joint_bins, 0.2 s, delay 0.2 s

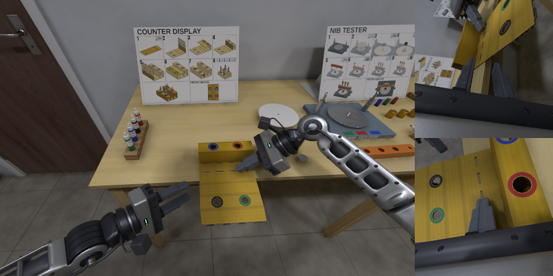R joints 31 40 -36 103 -93 78 -56, 411 -98 798, -4 71 -70, 100 6 0, 0. L joints -10 51 -39 129 -149 5 -76, 332 61 803, 59 -79 -18, -32 -2 -95, 30. Torso joints 330. Base. Head 0 45. Camera 121 0 1206, 71 0 -70, 0 -100 0

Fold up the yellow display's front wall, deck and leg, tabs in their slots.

128 128 128 128 128 128 128 1 133 126 112 113 140 97 88 70 128 128 128 128 128 128
